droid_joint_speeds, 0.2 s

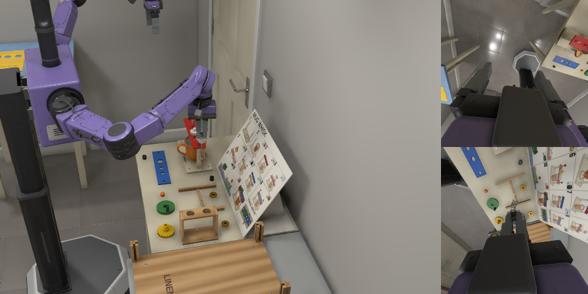R joints 104 68 93 97 -34 -133 4, 495 -370 296, 0 -1 -100, 96 -27 0, 11. L joints 151 44 45 84 -8 -124 69, 499 309 433, 0 0 -100, 0 -100 0, 94. Torso joints 826. Base. Camera 35 -1701 1227, 30 76 -57, 93 -35 3

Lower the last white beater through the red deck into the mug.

[-0.05, -0.57, 0.02, -0.07, -0.03, 0.15, 0.28, 0.99, 0.00, 0.00, 0.00, 0.01, 0.00, 0.00, 0.00, 0.00, 0.001, 0.000, 0.000, 0.00]
